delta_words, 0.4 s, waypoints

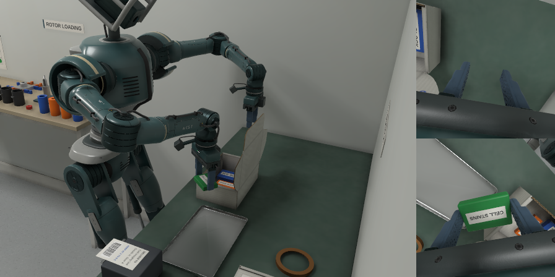R 7 660 1060, -1 100 0, -45 -1 89, 74. L 193 621 1446, 0 100 2, 42 -2 91, 50. Base. Camera 1592, 1 44 90, 100 -3 0

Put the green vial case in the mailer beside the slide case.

R right 42 down 4 away 72 ccw 26 close 7 L right 0 B500500500
